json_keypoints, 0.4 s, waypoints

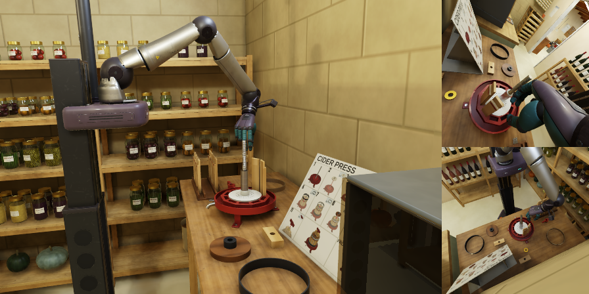R 553 13 254, 1 -3 -100, -51 -86 2, 24, tips 15 27 124, 24 66 125, 7 66 126, -10 41 66, -22 39 60. Base. Camera 199 -1204 515, 19 96 -20, 98 -20 -3
{"arm": {"points": [552.3, 16.3, 373.9, 564.7, 31.7, 253.5, 541.8, -6.4, 254.4], "thumb": [15.1, 27.0, 124.5], "index": [23.5, 66.5, 125.3], "middle": [6.6, 66.4, 125.7], "ring": [-9.7, 40.7, 65.8], "little": [-21.6, 39.2, 59.5]}, "base": [0.0, 0.0, 0.000]}

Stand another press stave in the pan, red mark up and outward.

{"arm": {"points": [523.8, 64.0, 370.3, 525.8, 84.4, 250.1, 525.4, 40.4, 250.6], "thumb": [15.2, 26.3, 124.6], "index": [23.5, 66.4, 126.0], "middle": [6.6, 66.9, 125.7], "ring": [-9.8, 40.7, 65.4], "little": [-21.4, 39.2, 59.0]}}
